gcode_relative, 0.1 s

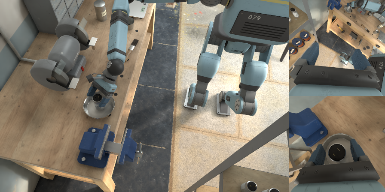R 629 -716 99, 67 -38 -64, -50 -87 0, 71. L 476 82 435, 27 -76 -59, -90 -42 13, 94. Camera 1081 -416 978, -50 -9 -86, -21 98 2

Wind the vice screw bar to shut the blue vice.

T1 G91 G1 X-9.4 Y8.7 Z17.8 A-0.3 B0.4 C-0.5 S63.3
